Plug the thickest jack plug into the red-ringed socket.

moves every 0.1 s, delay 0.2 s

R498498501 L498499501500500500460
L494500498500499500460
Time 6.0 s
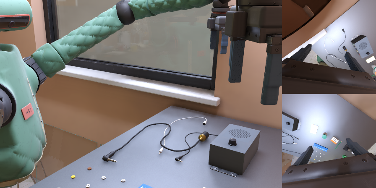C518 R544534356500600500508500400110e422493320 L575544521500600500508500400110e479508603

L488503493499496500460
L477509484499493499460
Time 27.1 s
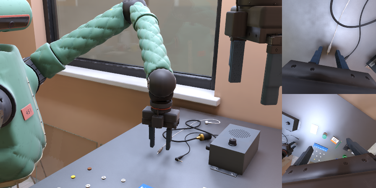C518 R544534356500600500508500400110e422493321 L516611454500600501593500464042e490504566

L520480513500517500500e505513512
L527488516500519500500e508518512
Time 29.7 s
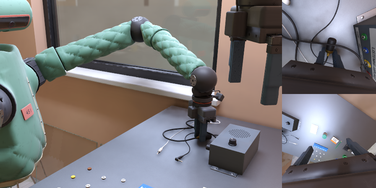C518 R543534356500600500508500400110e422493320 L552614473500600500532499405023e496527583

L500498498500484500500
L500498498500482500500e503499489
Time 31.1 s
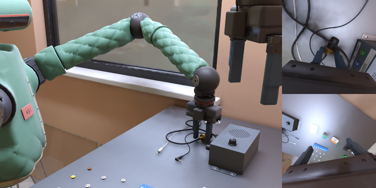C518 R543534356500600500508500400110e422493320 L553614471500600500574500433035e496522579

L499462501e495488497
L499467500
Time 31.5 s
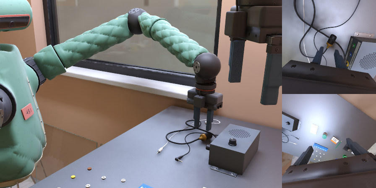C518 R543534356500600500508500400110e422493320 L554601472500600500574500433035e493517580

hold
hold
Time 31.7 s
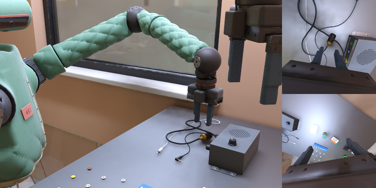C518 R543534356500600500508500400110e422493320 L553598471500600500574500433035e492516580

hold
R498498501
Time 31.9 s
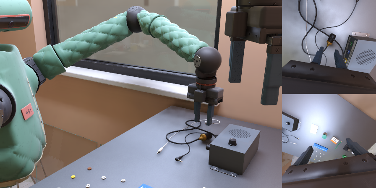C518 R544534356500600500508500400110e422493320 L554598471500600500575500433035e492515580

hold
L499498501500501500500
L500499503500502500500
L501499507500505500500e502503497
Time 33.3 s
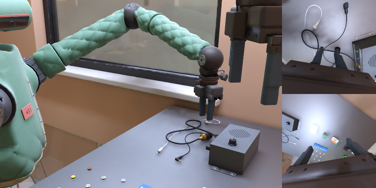C518 R544534356500600500508500400110e422493320 L561600490500600500535500407035e487512589

L506500527500519499500e498502507
L505500523500517499500e499502505
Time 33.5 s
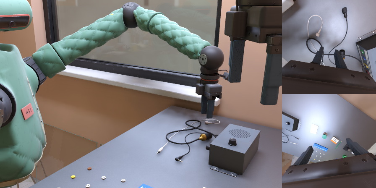C518 R543534356500600500508500400110e422493320 L563601496500600500521500402035e486511592

L503501521500514500500e500503503
L502500517500511500500e501503501
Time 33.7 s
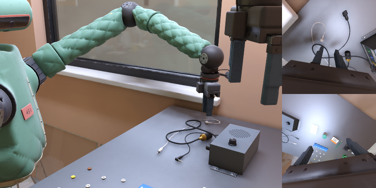C518 R544534356500600500508500400110e422493320 L564601501500600500506500400035e484510594

L502499513500508500500e503504499
L501498507500505500500e504504497
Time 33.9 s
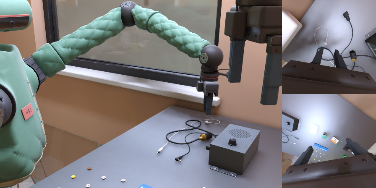C518 R543534356500600500508500400110e422493320 L565601506500600500495500400035e483510596

hold
L499499501
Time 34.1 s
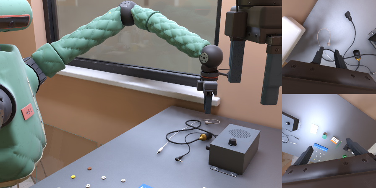C518 R543534356500600500508500400110e422493320 L566602509500600500489500401035e482509598

hold
hold
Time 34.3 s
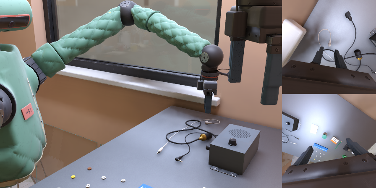C518 R544534356500600500508500400110e422493320 L566602509500600500487500401035e482509598

L499503501500499500491
L499508501
L500513500500498500500
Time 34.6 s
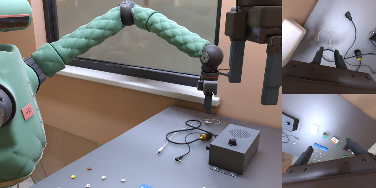C518 R544534356500600500508500400110e422493320 L566602509500600500487500401035e482509598

L500517500500497499500
L500519500500497499500
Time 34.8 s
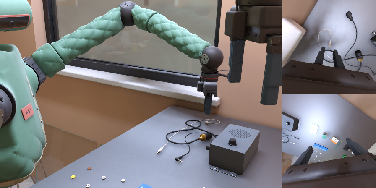C518 R543534356500600500508500400110e422493320 L566604509500600500488500401026e482510598

L499518501500498500500e510511491
L499514501500498500500
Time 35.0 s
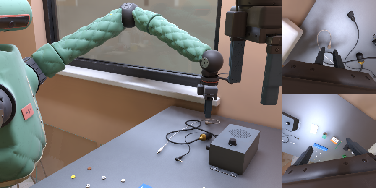C518 R544534356500600500508500400110e422493320 L567607509500600500490500400026e484512597

L499509500
L499505501
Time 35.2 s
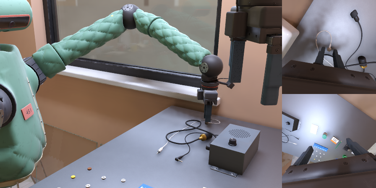C518 R544534356500600500508500400110e422493320 L567612509500600500492500400026e485513596

L499502501
hold
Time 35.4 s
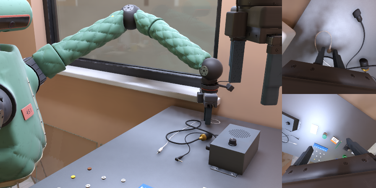C518 R544534356500600500508500400110e422494320 L567614509500600500493500400026e485514596

L499499501500500500483
hold
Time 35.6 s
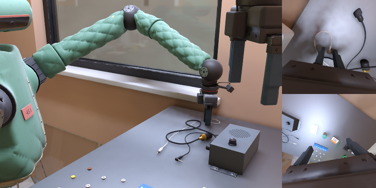C518 R543534356500600500508500400110e422493320 L567615509500600500493500400026e485514596

hold
hold
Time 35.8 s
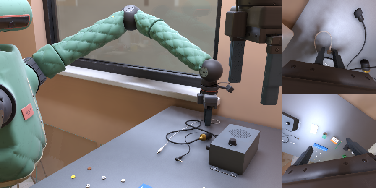C518 R543534356500600500508500400110e422494320 L567615509500600500493500400026e485514596

L498499501
hold
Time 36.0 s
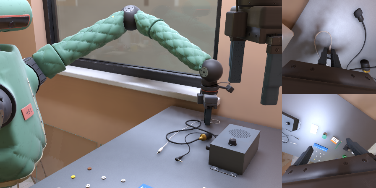C518 R543534356500600500508500400110e422494320 L567615509500600500493500400012e486514596

L499498501500496500496
L499498501500490500500
L498498500500482500500e507513500
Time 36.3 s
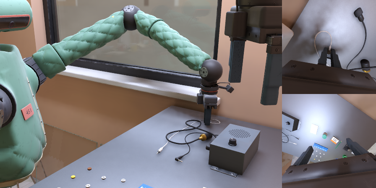C518 R543534356500600500508500400110e422493320 L567615509500600500493500400012e485514596

L498498500500474500500
L498499501500470500500
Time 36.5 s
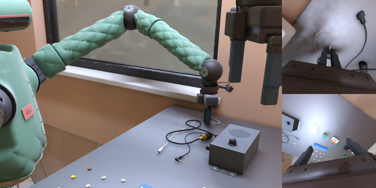C518 R544534356500600500508500400110e422493320 L567615509500600501503501400012e485514596

L498498500500468499500
L498498500500469500500e506509497
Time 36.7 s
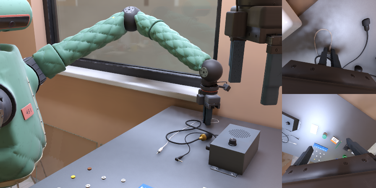C518 R544534356500600500508500400110e422493320 L567615509500600500524501403012e486516597

L498498500500469500500
L498500501500468500500
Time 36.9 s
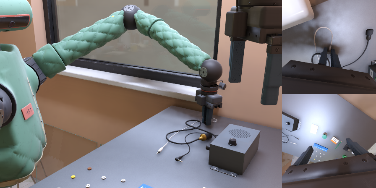C518 R544534356500600500508500400110e422493320 L566615508500600501546501411012e485514596

L498498500500468499500e505506496
L498498501500473500500e506514502
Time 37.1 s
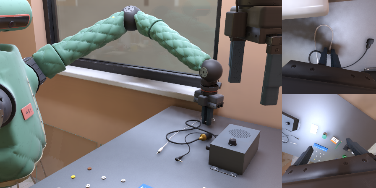C518 R543534356500600500508500400110e422493320 L566615508500600501561501421012e486515596

L498499501499482500500
L499499500500491500500
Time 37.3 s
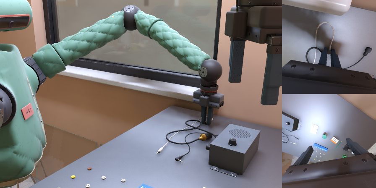C518 R544534356500600500508500400110e422493320 L566615508500600501582500442012e486514596

L499498501500496500500
hold
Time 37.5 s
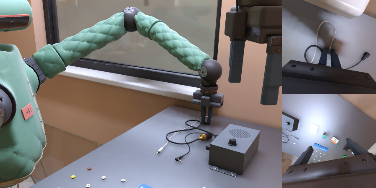C518 R544534356500600500508500400110e422493320 L566615508500600500587500451012e486516597

hold
hold
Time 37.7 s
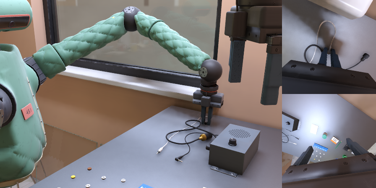C518 R544534356500600500508500400110e422493320 L566615508499600500588501453012e486516597

L499499501500493500500
L499499500500486500510
L499499500500490499506
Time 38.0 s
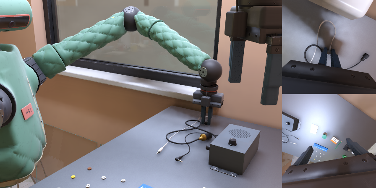C518 R543534356500600500508500400110e422493320 L566615508499600500588501453012e486516597

L498499501500496499500
L498498501
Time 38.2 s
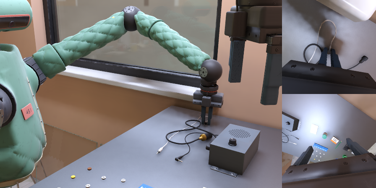C518 R544534356500600500508500400110e422493320 L566615508499600500593501462012e486515597

hold
L499494501
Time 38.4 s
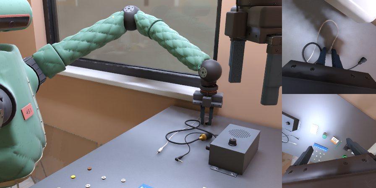C518 R544534356500600500508500400110e422493320 L566615508500600500594500466018e485515597

L499489501
L499480501e501497494
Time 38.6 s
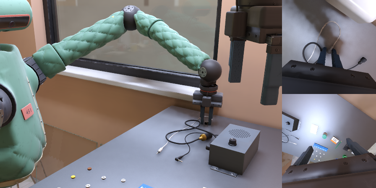C518 R543534356500600500508500400110e422493320 L566615508500600500594500466018e485514597

L498472500500500500540e499493494
L495464498500500500540e497490495
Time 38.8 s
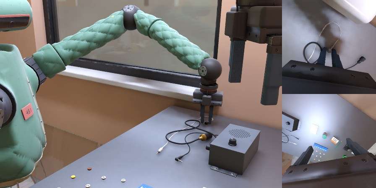C518 R544534356500600500508500400110e422493320 L566613508500600500594500466018e485514597

L491462496500500500540e496488495
L484465492500500500520e495487495
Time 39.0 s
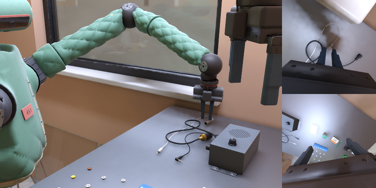C518 R544534356500600500508500400110e422493320 L566608508500600500594500466018e483511597

L479468488e494487494
L476472486e495488494
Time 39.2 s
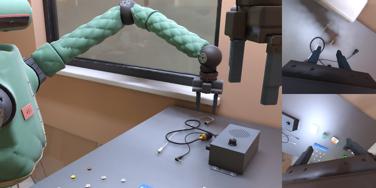C518 R543534356500600500508500400110e422493320 L564600507500600500594500466058e481507597

L475476486e496489494
L478480488e497491494
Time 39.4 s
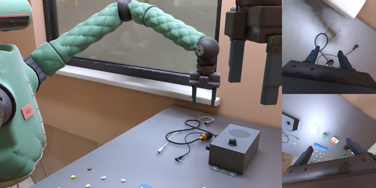C518 R543534356500600500508500400110e422493320 L561594505500600500594500466060e479503597

L483487492e500496494
L489491495
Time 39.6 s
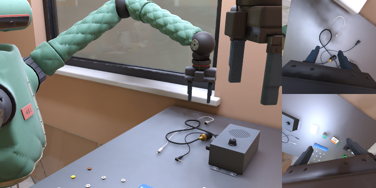C518 R544534356500600500508500400110e422493320 L554588501500600500594500466060e476499596

L494494498
hold
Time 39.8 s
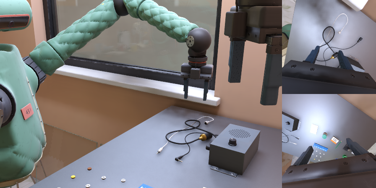C518 R543534356500600500508500400110e422493320 L552586499500600500594500466060e475497596

hold
hold
